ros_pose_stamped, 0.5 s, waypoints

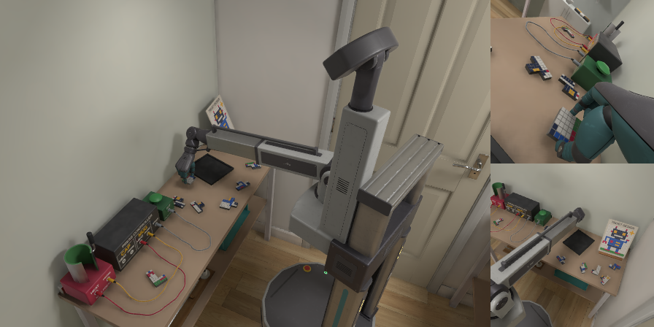R 725 236 53, 0 0 -100, -26 96 0, 25, tips 15 14 122, 15 74 123, 7 33 79, -8 29 72, -16 30 62. Base. Camera -411 1045 1227, 53 -58 -62, -73 -68 1
pose: {position: {x: 0.7248, y: 0.2364, z: 0.0530}, orientation: {x: 0.133, y: -0.991, z: -0.001, w: 0.002}}
gripper: {position: 0.0248}
thumb: {thumb_x: 0.0151, thumb_y: 0.0137, thumb_z: 0.1223}
index: {index_x: 0.0154, index_y: 0.0737, index_z: 0.1231}
middle: {middle_x: 0.0069, middle_y: 0.0333, middle_z: 0.0790}
ring: {ring_x: -0.0084, ring_y: 0.0292, ring_z: 0.0718}
little: {little_x: -0.0163, little_y: 0.0303, little_z: 0.0620}
base: {forward: 0.0000, left: 0.0000, turn_left: 0.000}

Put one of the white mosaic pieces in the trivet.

pose: {position: {x: 0.7180, y: 0.1959, z: 0.0585}, orientation: {x: -0.172, y: -0.985, z: -0.001, w: 0.000}}
gripper: {position: 0.0096}
thumb: {thumb_x: 0.0170, thumb_y: 0.0353, thumb_z: 0.1173}
index: {index_x: 0.0182, index_y: 0.0492, index_z: 0.1180}
middle: {middle_x: 0.0068, middle_y: 0.0316, middle_z: 0.0726}
ring: {ring_x: -0.0083, ring_y: 0.0275, ring_z: 0.0656}
little: {little_x: -0.0165, little_y: 0.0309, little_z: 0.0576}
base: {forward: 0.0001, left: 0.0000, turn_left: 0.000}
